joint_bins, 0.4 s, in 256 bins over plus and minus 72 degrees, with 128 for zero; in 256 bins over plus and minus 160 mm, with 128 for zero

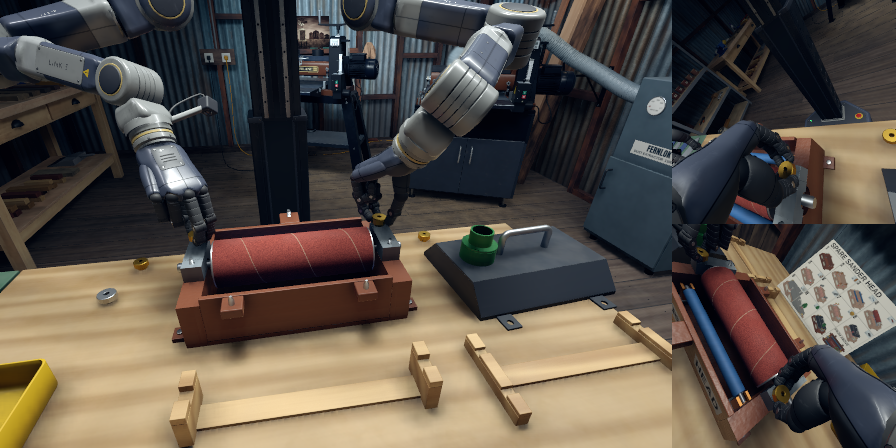R joints 66 72 -111 118 44 -49 37, 421 -153 118, 0 1 -100, 87 49 0, 17, tips 11 31 124, 24 62 125, 6 65 126, -10 43 56, -22 42 51. L joints 36 78 -100 72 117 -90 -111, 425 148 118, -1 0 -100, 82 57 -1, 17, tips 18 -31 124, 24 -62 125, 6 -64 125, -10 -43 56, -22 -41 51. Torso joints 677. Base. Camera 936 -27 397, -86 16 -48, 19 98 0

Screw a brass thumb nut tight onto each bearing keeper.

125 116 131 133 107 104 155 5 128 126 129 128 129 129 128 128 128 128 128 128 128 128 128 119 131 126 123 126 118 111 7 128 130 129 128 127 128 128 128 128 128 128 128 128 128 128 127 128 128 128
